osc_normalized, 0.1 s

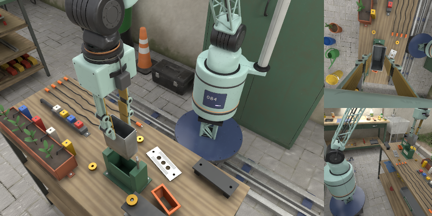R 816 -232 1142, 0 1 -100, -94 35 0, 49. Base. Camera 1239 35 1695, -67 -21 -71, -30 95 0

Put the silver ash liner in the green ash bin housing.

[0.000, 0.003, -0.072, -0.008, 0.008, 0.002, 0.59, 0.000, 0.000, 0.000]
